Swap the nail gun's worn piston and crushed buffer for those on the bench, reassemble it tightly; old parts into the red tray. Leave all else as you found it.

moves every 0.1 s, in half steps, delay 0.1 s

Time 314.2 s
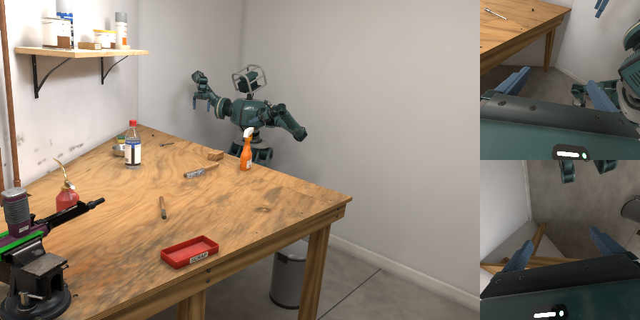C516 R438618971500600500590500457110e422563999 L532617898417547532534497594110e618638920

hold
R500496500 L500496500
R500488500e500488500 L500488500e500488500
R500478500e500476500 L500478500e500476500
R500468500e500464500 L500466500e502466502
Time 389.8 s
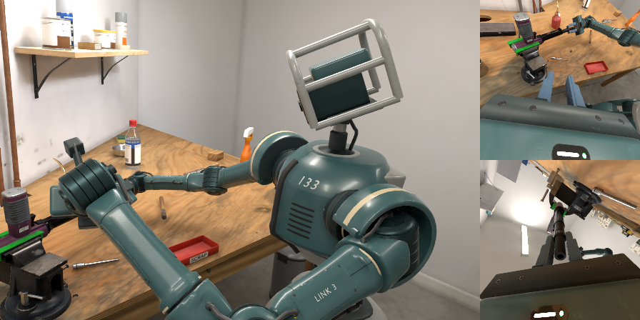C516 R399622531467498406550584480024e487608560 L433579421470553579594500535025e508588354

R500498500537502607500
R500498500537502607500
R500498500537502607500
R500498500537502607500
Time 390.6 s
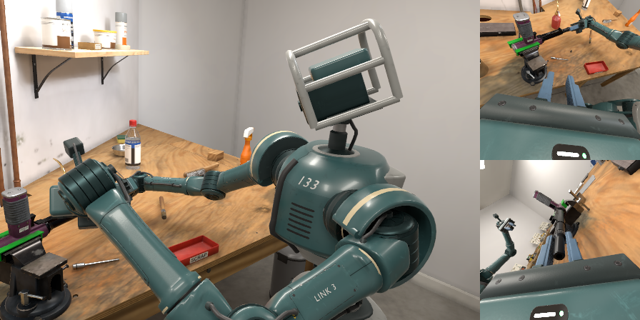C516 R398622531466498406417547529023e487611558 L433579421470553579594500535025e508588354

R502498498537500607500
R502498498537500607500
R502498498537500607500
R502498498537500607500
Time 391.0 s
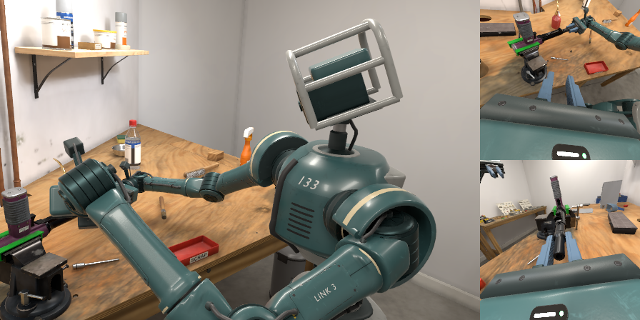C516 R398622531466498406412466532023e487612556 L433579421470553579594500535025e508588354

R502498498537502605500
R502498498534502598500
R502498498521500564500
R502498498509498524500
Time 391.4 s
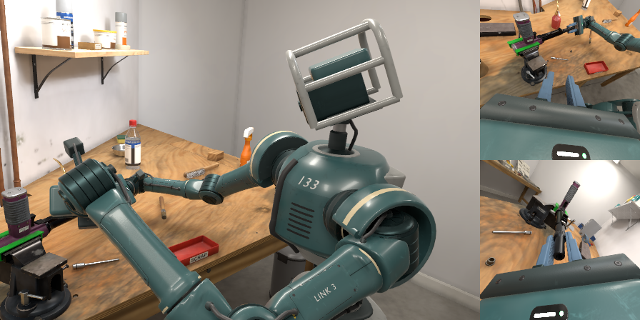C516 R398622532466497406453414520023e486613555 L433579421470553579594500535025e508588354

hold
hold
R510498516
R518494529501498496500
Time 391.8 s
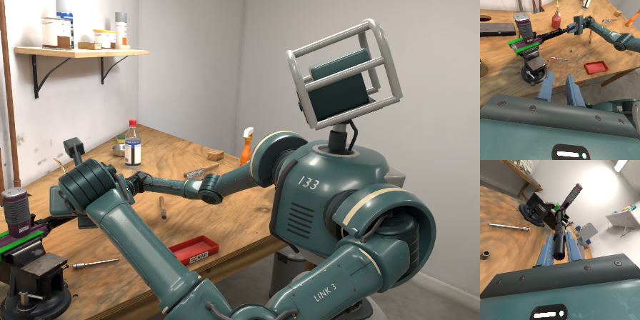C516 R399622533466498406455413518023e486613555 L433579421470553579594500535025e508588354

R521476509506490477500
R518458474512482457500e504482517
R518446444518480444500
R521442430523480439500
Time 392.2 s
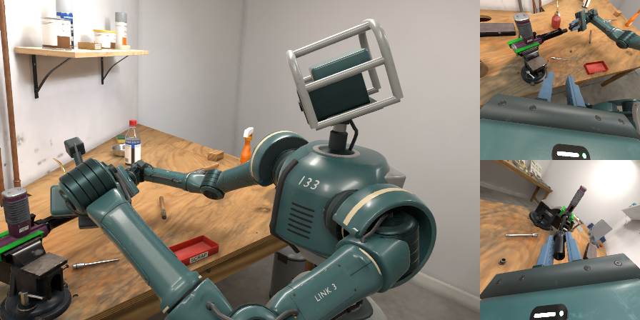C516 R403614529478514403431427505023e487609559 L433579421470553579594500535025e508588354

R521444428527484439500
R522448431531488440500
R526458431533494440500
R528466433537500443500
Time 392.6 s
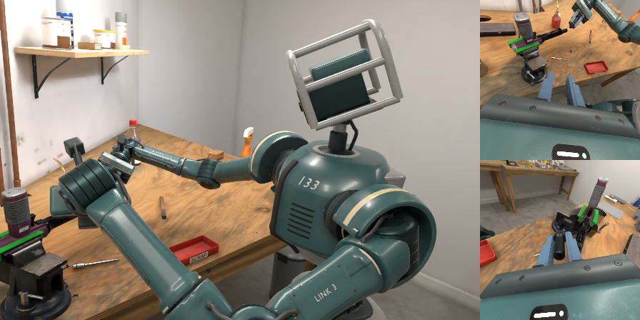C516 R408603513499541409407466485023e482600560 L433579421470553579594500535025e508588354

R530476436542506446500
R530484438546510450500
R531498440547516454500
R533512444551522459500
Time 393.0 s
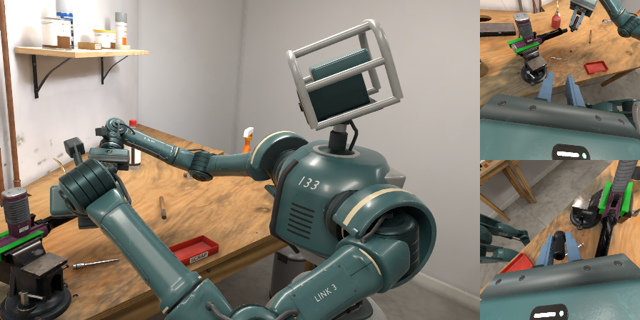C516 R416601498514570430401511491023e475593556 L433579421470553579594500535025e508588354

R534528446552528465500
R534540448553532469500e484486483
R535558453554536476500e486492484
R535572455553540484500e489502482
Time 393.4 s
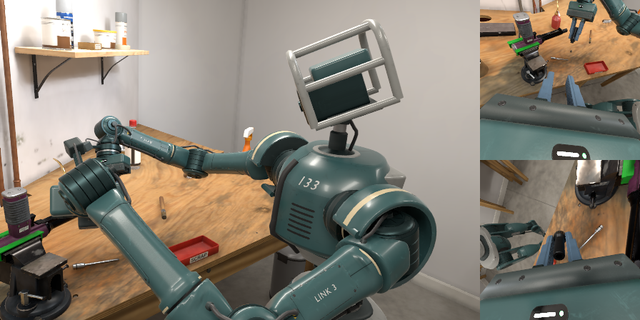C516 R423611488516589458407528523023e471590552 L433579421470553579594500535025e508588354

R534584459550544491500
R534592463547546497500
R533598467542546502500
R531598470537544508500
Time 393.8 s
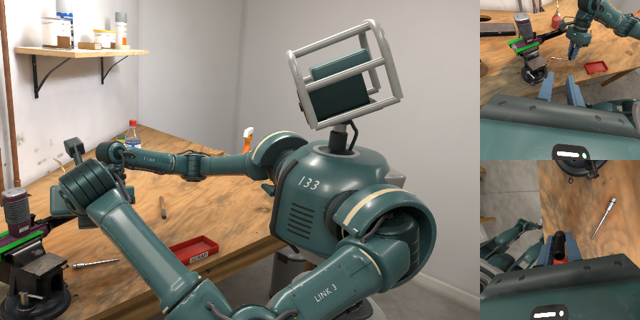C516 R430631480508599486421515560023e470595547 L433579421470553579594500535025e508588354

R528596476531540511500
R523588481525534510500
R514570490513522506500
R505548497506508503500
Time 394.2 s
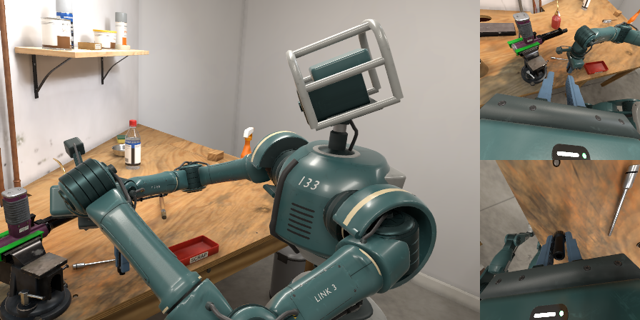C516 R434647476501600499435501576023e470602543 L433579421470553579594500535025e508588354

R500524500
R500508500
hold
hold
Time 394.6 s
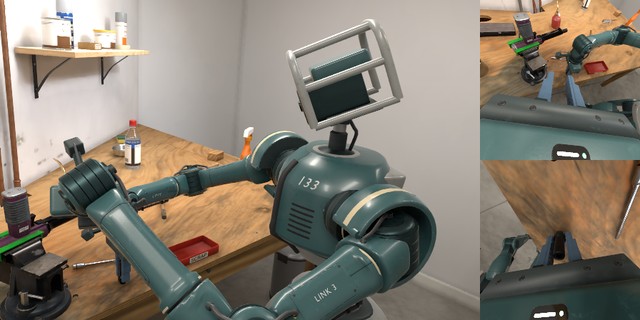C516 R434650476500600500435500576023e470603542 L433579421470553579594500535025e508588354

hold
R500502500
R500504500
R500506500
R500506500
hold
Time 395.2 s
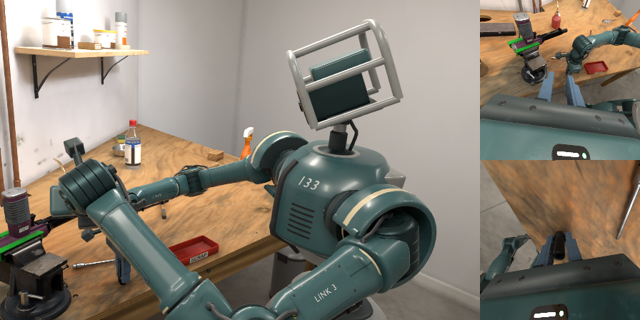C516 R434651476500600500435500576023e470603542 L433579421470553579594500535025e508588354

R500504500
R500506500
R500500500
hold
hold
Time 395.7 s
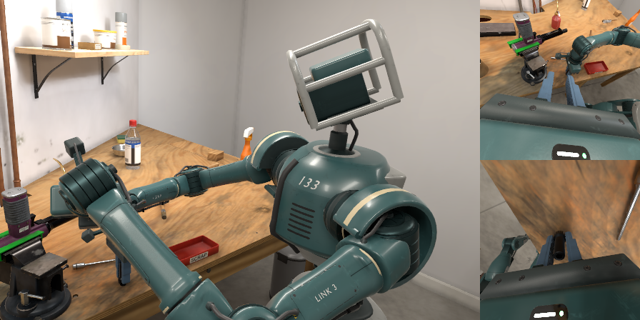C516 R434652476500600500435500576023e470603542 L433579421470553579594500535025e508588354

hold
hold
hold
R500500500500500500512
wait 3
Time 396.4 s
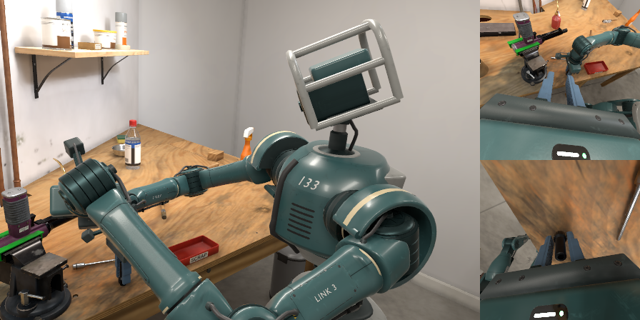C516 R434652476500600500435500576035e470603542 L433579421470553579594500535025e508588354

R500496500
R500478500
R500456498
R500436498
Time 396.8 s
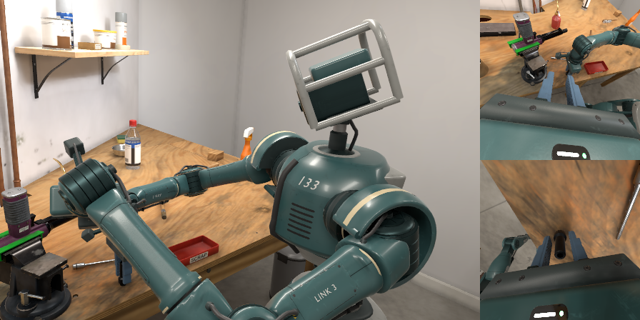C516 R434648476500600500435500576035e470602542 L433579421470553579594500535025e508588354

R498426502500506500500
R484428514500532502500e487456508
R468438528502562502497e488450512
R456450540502586502500e494460513
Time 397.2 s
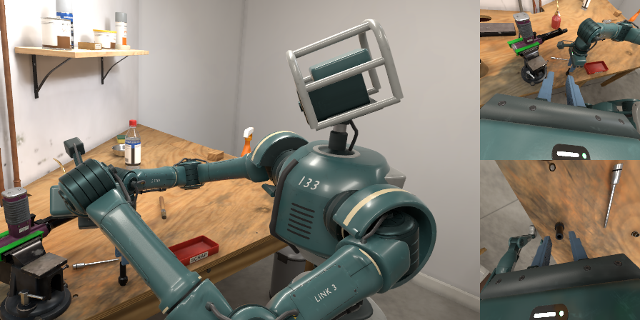C516 R432634478499600500448499585035e467593544 L433579421470553579594500535025e508588354

R449460545502598502500e496460514
R445464546501604504500e498468512
R447466547499604506497e499478508
R447466547499606508500
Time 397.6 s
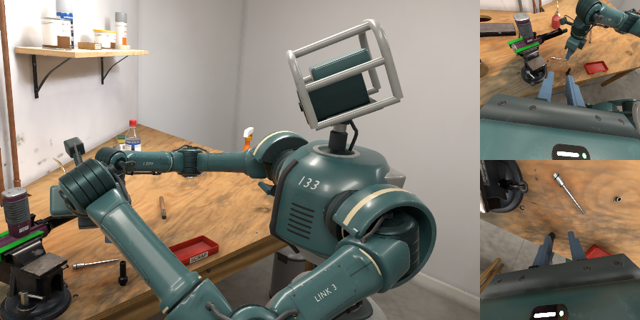C516 R421625488498600502518499598029e467587546 L433579421470553579594500535025e508588354

R447466547497604508500
R447466545495604507500
R447466545495604507500
R449466545495604509500
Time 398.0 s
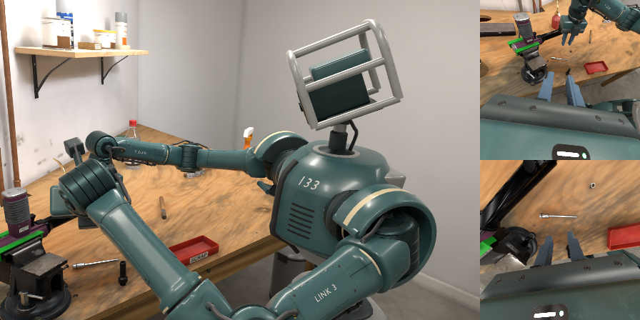C516 R409618498494600502582504557029e466584546 L433579421470553579594500535025e508588354

R449468545493602509496
R449468543491600509500
R454470538491592509500
R463476531493574507500
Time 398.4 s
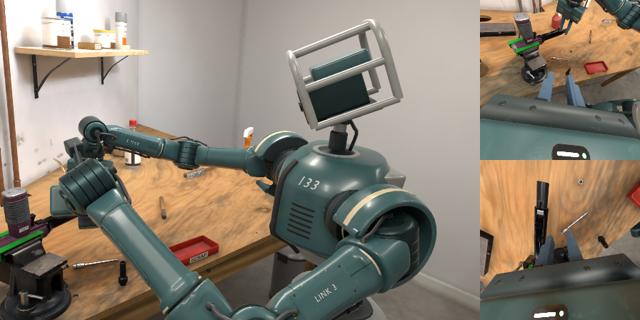C516 R398611507490599502598511486025e464581544 L433579421470553579594500535025e508588354

R472484522495554505500
R486492512497528504500
hold
hold
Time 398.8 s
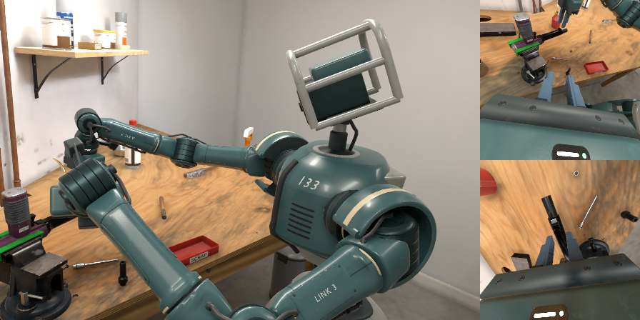C516 R394607511487599502588513454025e464580543 L433579421470553579594500535025e508588354

R500500500500500500500
hold
hold
hold
R494520501496514501500
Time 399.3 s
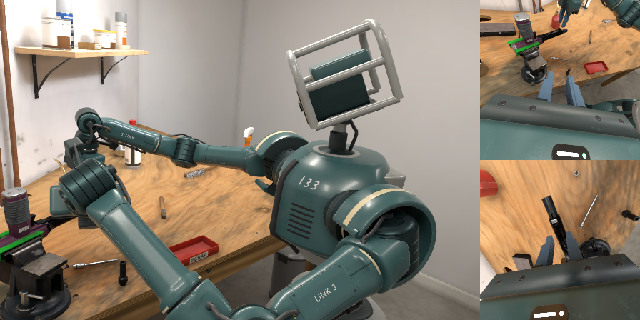C516 R394607511487599502588513454025e464580543 L433579421470553579594500535025e508588354

R487538504491528503500
R487542506493524503500
R491534503
R496520499
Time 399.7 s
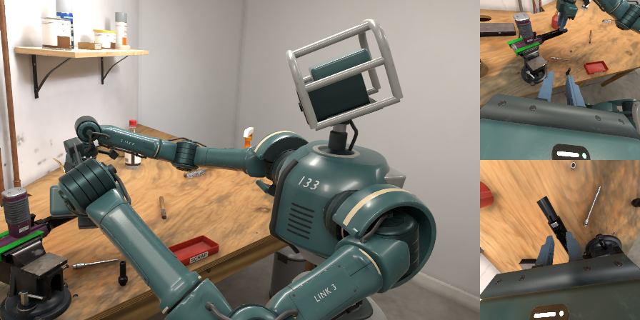C516 R391615512485599500580512441025e464583543 L433579421470553579594500535025e508588354

R498508500500502500500
hold
hold
R500498500500498500482
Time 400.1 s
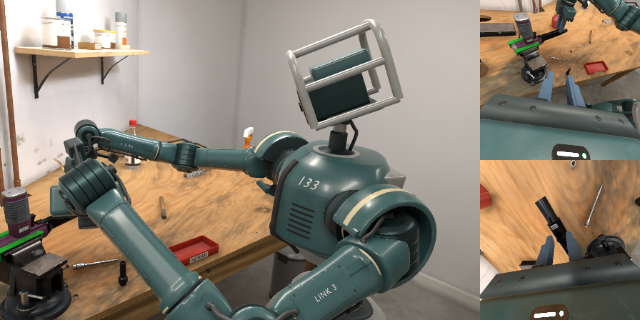C516 R391616512485599500579512440025e464583543 L433579421470553579594500535025e508588354

hold
hold
hold
R500500502500494500500
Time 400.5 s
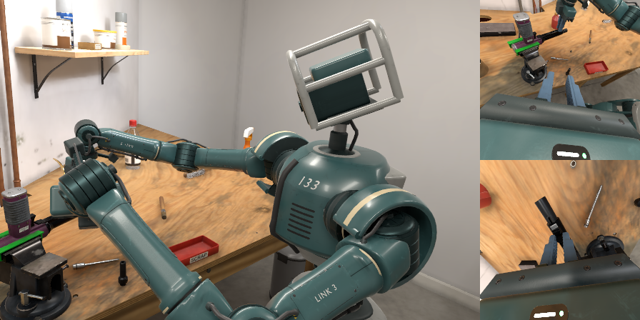C516 R391616512486599500580512441013e464583543 L433579421470553579594500535025e508588354

R500500502506456501500
R498500502514412502500
R498500502516392500500
R498500502516390500500
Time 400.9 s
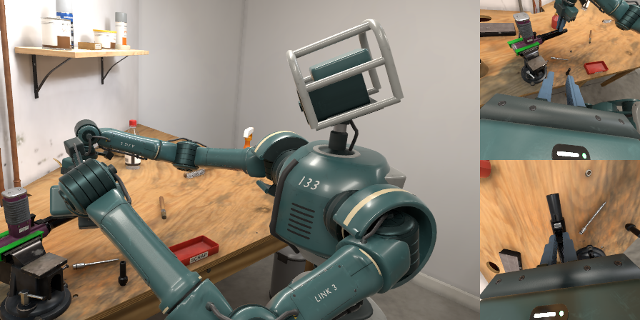C516 R391616512486599500599514490013e464582544 L433578421470553579594500535025e508588354

R498498502516388502500
R498498502516386502500
R496498501516388502500
R496498501516388504500
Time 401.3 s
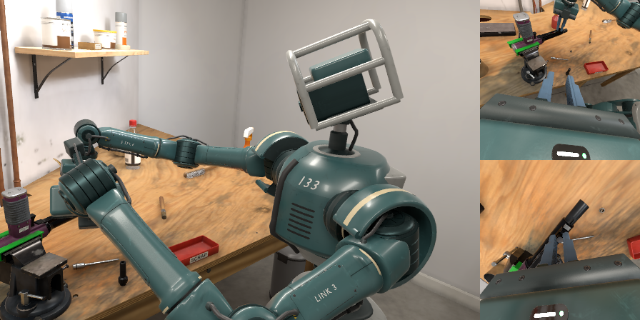C516 R392616512487599500574510567013e464580544 L433579421470553579594500535025e508588354

R496498501516388504500
R496498501516388504500
R496498499516388502500
R496498499514388502500
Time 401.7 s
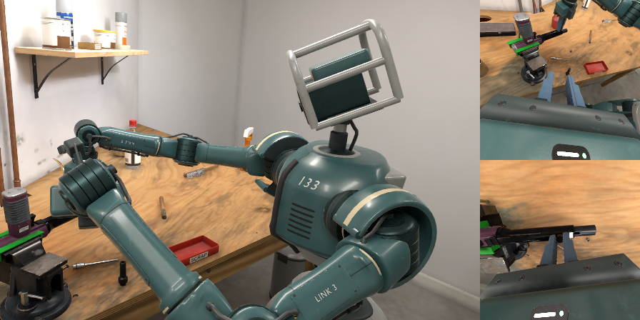C516 R392616512486599501501499600013e465579545 L433578421470553579594500535025e508588354

R496498499514388502500
R496498499514386502500
R496498499514386502500
R496498499516388502500
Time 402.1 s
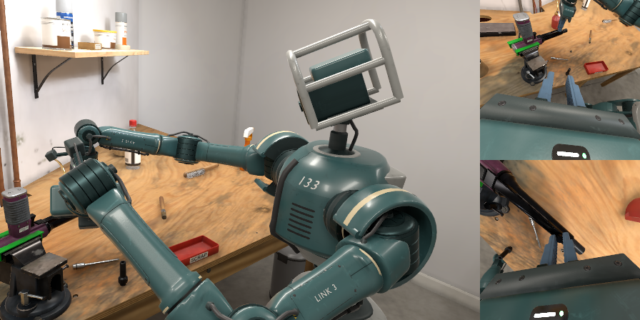C516 R392616512486599500420489559013e465578546 L433578421470553579594500535025e508588354

R496498499516388502500
R496498497516388502500
R496498497514388502500
R496498497516388502500
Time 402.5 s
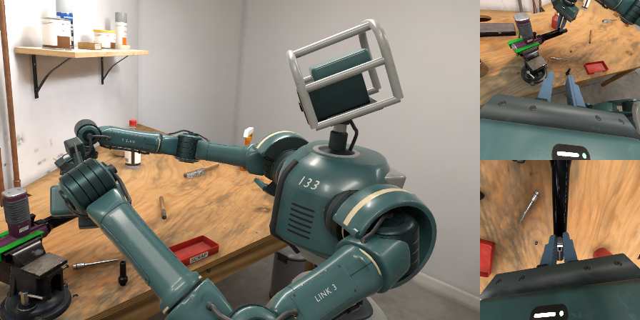C516 R391616512486599500401486491013e465576546 L433579421470553579594500535025e508588354

R496498497516388502500
R496498497516386502500
R498498498516386502500
R498498498514396502513
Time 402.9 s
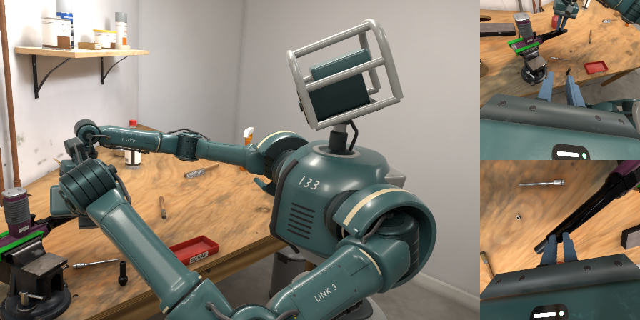C516 R391616512486599501441492420013e465575546 L433579421470553579594500535025e508588354

R498498498508434501500
hold
R498498500500496502500
hold
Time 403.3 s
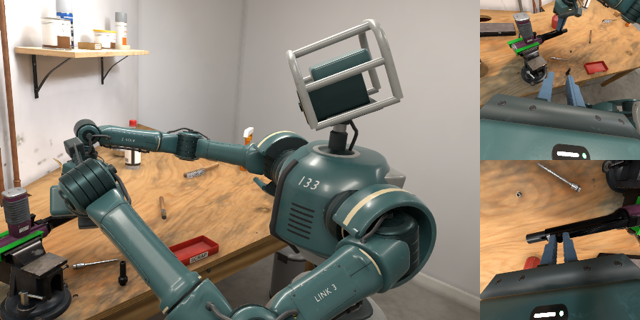C516 R391616512485599500467495406026e465575546 L433579421470553579594500535025e508588354

hold
R500502500
hold
hold
hold
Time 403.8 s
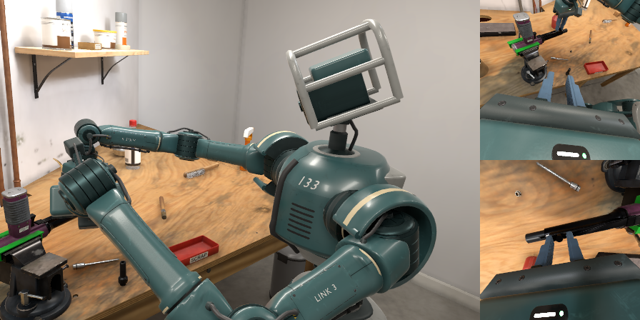C516 R391616512485599500466495406026e465575546 L433579421470553579594500535025e508588354

R500500500494546499500
R500500500486590500500
R500500500484610500500
R500500500484612500500
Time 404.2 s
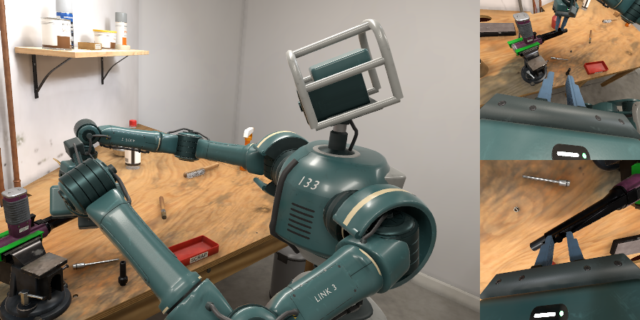C516 R391616512485599500424489436026e465576546 L433579421470553579594500535025e508588354

R500500500484610500500
R500500500484610502500
R500500500484612502500
R502500500484612500500
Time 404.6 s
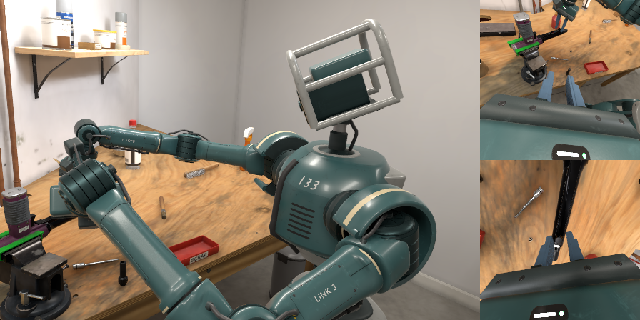C516 R391616512485599500402485514026e465577546 L433579421470553579594500535025e508588354

R500500500482610499500
R500500500482612499500
R500500500484612500500
R500500500484610500500
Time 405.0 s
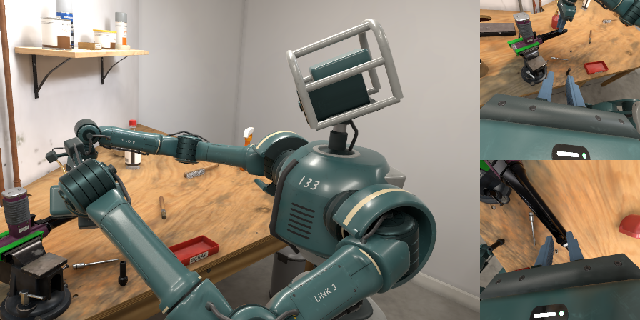C516 R391616512485599500444492583026e465578546 L433579421470553579594500535025e508588354

R500500500484610500500
R500500500484612500500
R500500500484612500500
R500500500484612500500
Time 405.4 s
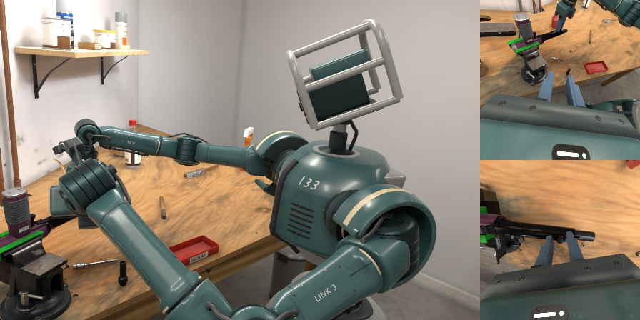C516 R391616512485599500522504597026e465579545 L433579421470553579594500535025e508588354

R500500500484610500500
R500500500484610500500
R500500500484610500500
R500502498484612500500
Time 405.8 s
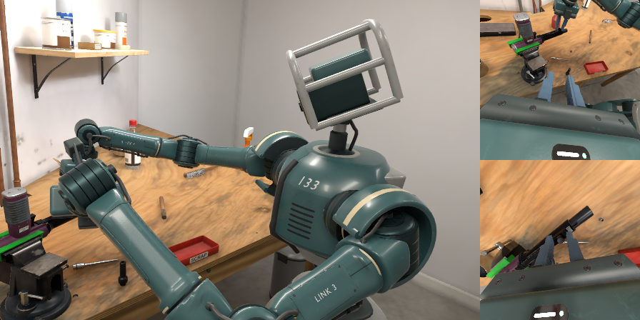C516 R391616512485599500586513549026e465581545 L433579421470553579594500535025e508588354

R500502500484612500500
R500500500484612500500
R500498500484610500500
R500500500484604500500
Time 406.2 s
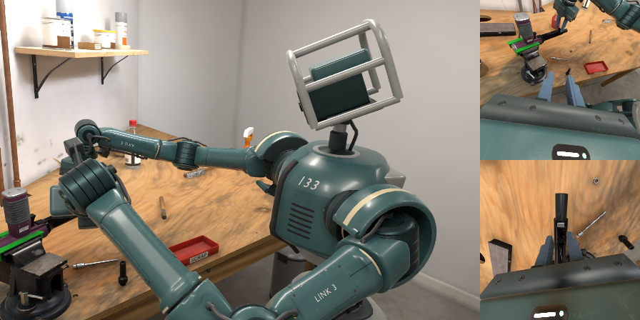C516 R391616512485599500594514469026e465583544 L433579421470553579594500535025e508588354

R500502500490566499500
hold
hold
R500498500500500500481
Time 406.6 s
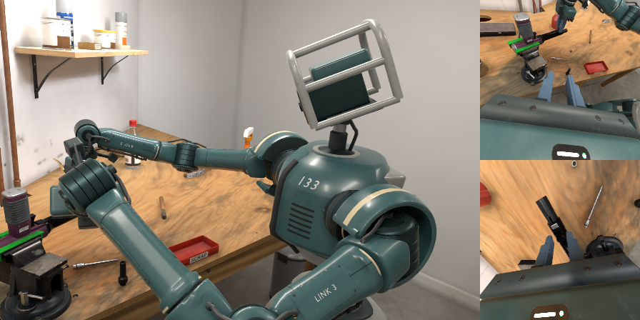C516 R391616512485599500581512442026e464583543 L433579421470553579594500535025e508588354

hold
hold
hold
R500500502502492500500
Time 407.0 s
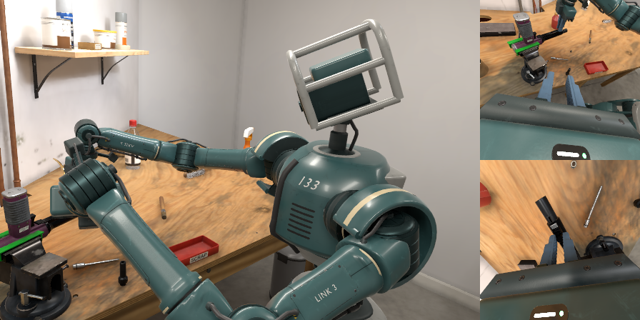C516 R391616512486599500581512442013e464583543 L433579421470553579594500535025e508588354

R500500502506454501500
R500500502512412502500
R498500502516392502500
R498500502518390503500
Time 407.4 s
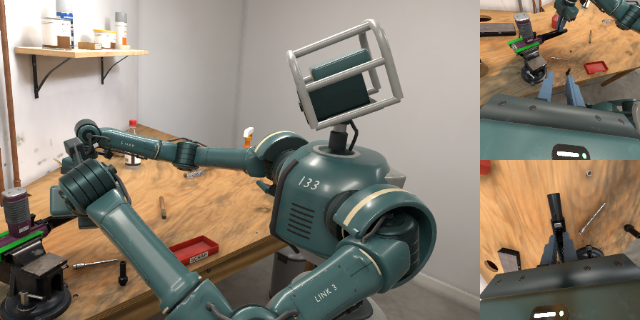C516 R391616512486599499599514493013e465582544 L433579421470553579594500535025e508588354

R498500502518390503500
R498500502516388502500
R496500501516388502500
R496498501516388502500
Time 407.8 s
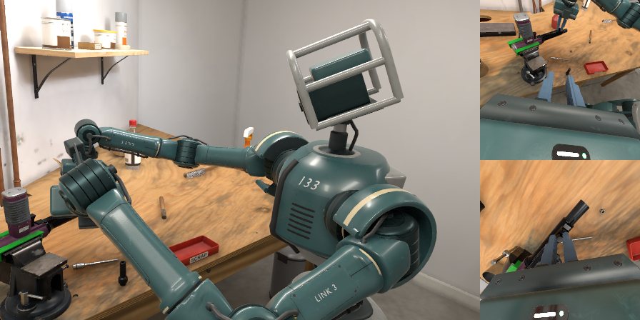C516 R392616512486599500572510569013e465580545 L433578421470553579594500535025e508588354

R496498501516388502500
R496498501516388502500
R496498501516388502500
R494498499514388504500
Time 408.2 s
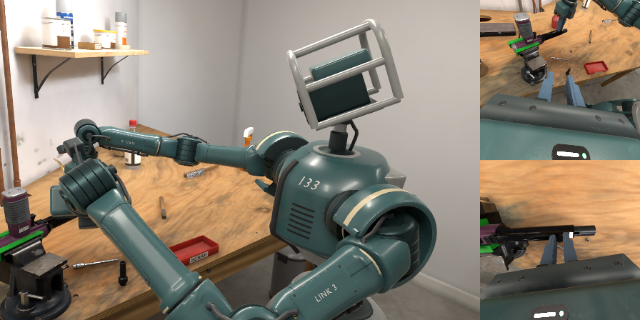C516 R392616512486599501488498599013e465579545 L433578421470553579594500535025e508588354

R494498499514388502500
R494498499516388502500
R494498499516388502500
R496498499514388502500
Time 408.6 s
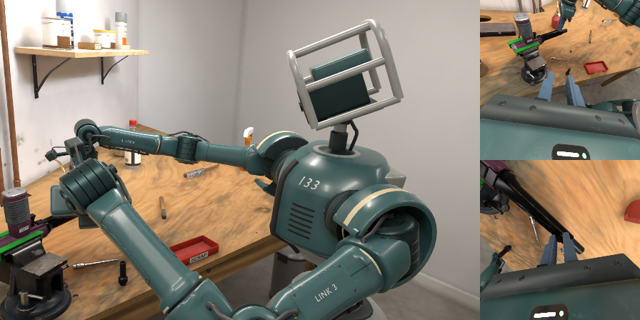C516 R392616512486599501426489566013e465577545 L433578421470553579594500535025e508588354

R496498497514388502500
R496498497516388502500
R496498497516388502500
R496498497514388502500
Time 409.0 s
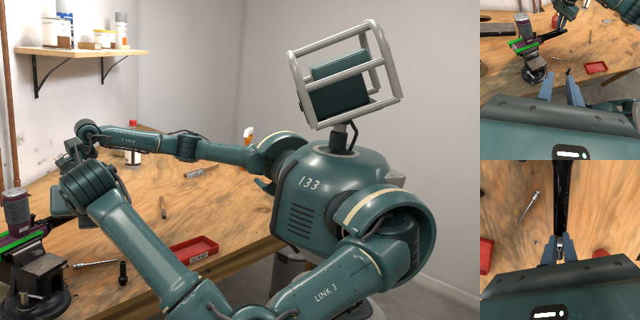C516 R392616512486599501403487479013e465576546 L433579421470553579594500535025e508588354

R496498497514388502500
R496498497516388502500
R498498498516388502500
R498498498514394502500
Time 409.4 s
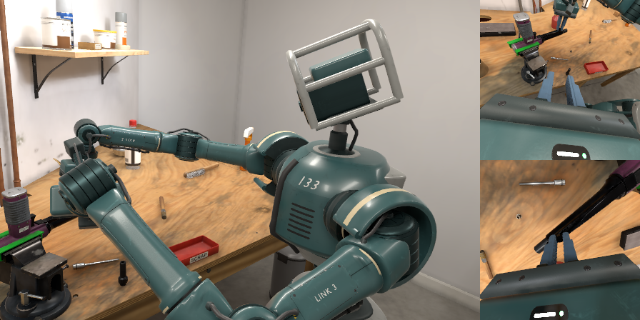C516 R391616512486599501442492419013e465575546 L433579421470553579594500535025e508588354

R498498498508434501500
hold
R498498498500496502500
hold
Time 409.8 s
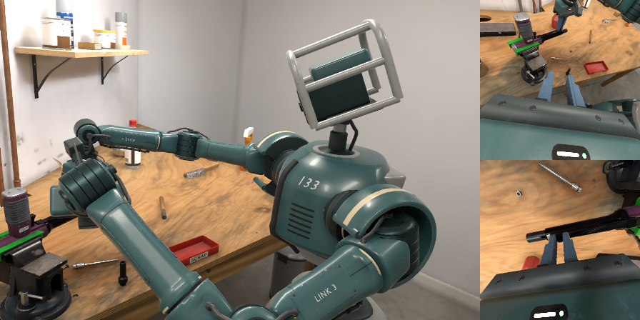C516 R391616512486599501468496405013e465575546 L433579421470553579594500535025e508588354

R498498500498500502511
hold
R500500500
R500502500500500500500
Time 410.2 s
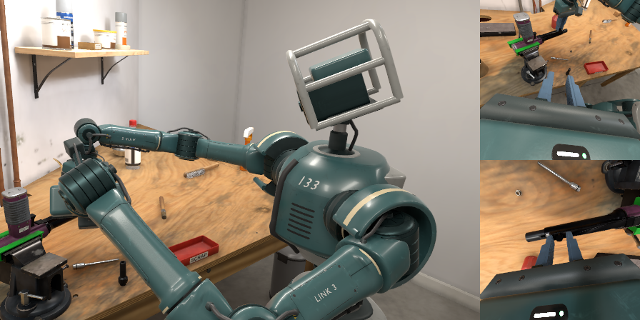C516 R391615512485599500468495405024e465575546 L433579421470553579594500535025e508588354

R502498500
R504482501
R506462501500506502500
R509452507499528508503
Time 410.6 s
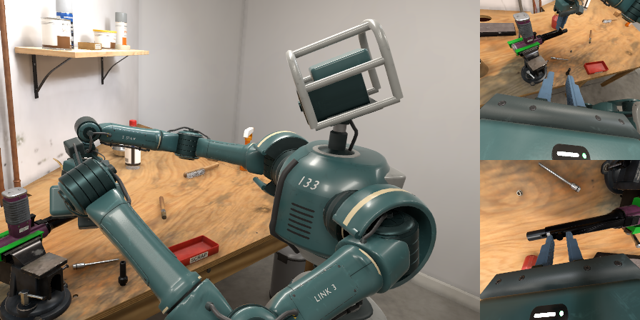C516 R392612512485599500467495406024e465573547 L433579421470553579594500535025e508588354

R510452514498554514506
R509464520495574519500
R511478522491582523500
R511496524486584526500
